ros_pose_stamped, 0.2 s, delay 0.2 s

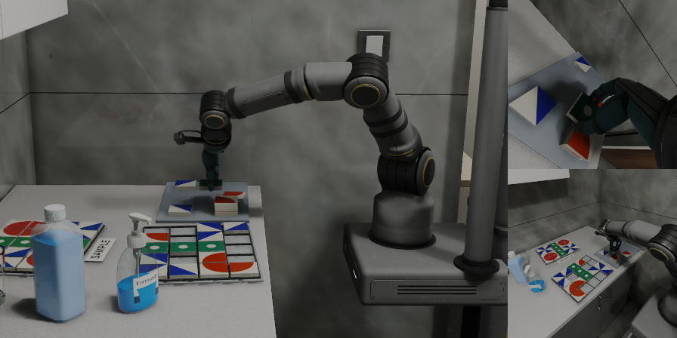R 483 -73 984, 0 0 -100, 1 -100 0, 46, tips 13 9 105, 18 68 105, 3 69 105. Base. Camera 416 1590 1490, -2 -96 -27, -100 2 1
pose: {position: {x: 0.4827, y: -0.0729, z: 0.9845}, orientation: {x: 1.000, y: 0.004, z: 0.002, w: 0.001}}
gripper: {position: 0.0464}
thumb: {thumb_x: 0.0127, thumb_y: 0.0094, thumb_z: 0.1047}
index: {index_x: 0.0178, index_y: 0.0682, index_z: 0.1052}
middle: {middle_x: 0.0032, middle_y: 0.0687, middle_z: 0.1050}
base: {forward: 0.0000, left: 0.0000, turn_left: 0.000}

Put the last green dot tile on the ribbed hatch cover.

pose: {position: {x: 0.4495, y: 0.0497, z: 0.9858}, orientation: {x: 1.000, y: 0.020, z: -0.001, w: 0.002}}
gripper: {position: 0.0317}
thumb: {thumb_x: 0.0137, thumb_y: 0.0204, thumb_z: 0.1039}
index: {index_x: 0.0176, index_y: 0.0611, index_z: 0.1044}
middle: {middle_x: 0.0033, middle_y: 0.0638, middle_z: 0.1042}
base: {forward: 0.0001, left: -0.0001, turn_left: 0.000}
